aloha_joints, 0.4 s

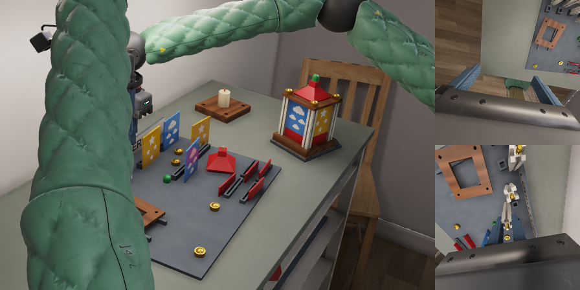R joints 116 12 -119 74 -59 76 -37, 899 52 136, 0 0 -100, 100 -1 0, 18. L joints 119 59 -90 105 111 -109 49, 687 363 340, 0 0 -100, 0 -100 0, 110. Torso joints 530. Base. Camera 216 852 709, 42 -77 -48, -85 -52 8
[2.068, 1.033, -1.572, 1.826, 1.930, -1.908, 0.855, 1.00, 2.024, 0.203, -2.076, 1.291, -1.027, 1.334, -0.653, 0.16, 0.530, 0.000, 0.000, 0.000]

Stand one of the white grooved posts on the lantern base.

[2.069, 1.033, -1.571, 1.827, 1.931, -1.909, 0.856, 1.00, 2.070, 0.217, -2.071, 1.291, -0.996, 1.371, -0.671, 0.00, 0.530, 0.000, 0.000, 0.000]
